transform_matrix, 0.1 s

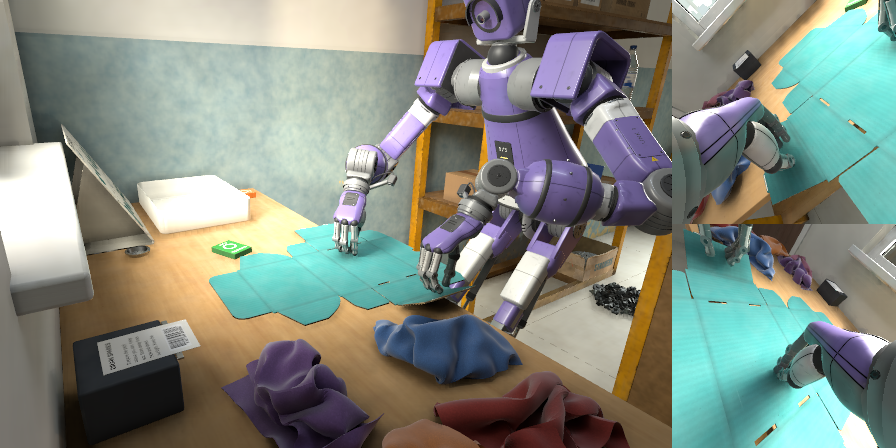R 493 -52 757, 2 2 -100, 78 62 3, 0, tips 14 45 123, 23 49 125, 4 49 124, -12 52 122. L 470 212 780, 1 5 -100, -99 13 0, 20, tips 14 -29 125, 21 -66 126, 4 -63 125, -13 -64 122. Base. Camera 1041 740 1155, -50 -80 -33, -85 53 2
right matrix: -0.624 0.781 0.025 0.493 0.781 0.624 0.017 -0.052 -0.003 0.030 -1.000 0.757; gripper: 0.000; thumb: 0.014 0.045 0.123; index: 0.023 0.049 0.125; middle: 0.004 0.049 0.124; ring: -0.012 0.052 0.122
left matrix: -0.130 -0.991 0.010 0.470 -0.990 0.130 0.050 0.212 -0.051 -0.003 -0.999 0.780; gripper: 0.020; thumb: 0.014 -0.029 0.125; index: 0.021 -0.066 0.126; middle: 0.004 -0.063 0.125; ring: -0.013 -0.064 0.122
base: 0.000 0.000 0.000

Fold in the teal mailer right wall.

right matrix: -0.585 0.811 0.014 0.490 0.811 0.585 0.008 -0.057 -0.002 0.017 -1.000 0.776; gripper: 0.003; thumb: 0.015 0.037 0.125; index: 0.022 0.057 0.126; middle: 0.004 0.055 0.125; ring: -0.012 0.056 0.122
left matrix: -0.112 -0.994 0.005 0.462 -0.993 0.113 0.020 0.194 -0.020 -0.002 -1.000 0.792; gripper: 0.027; thumb: 0.015 -0.026 0.125; index: 0.021 -0.068 0.125; middle: 0.004 -0.067 0.125; ring: -0.013 -0.068 0.122
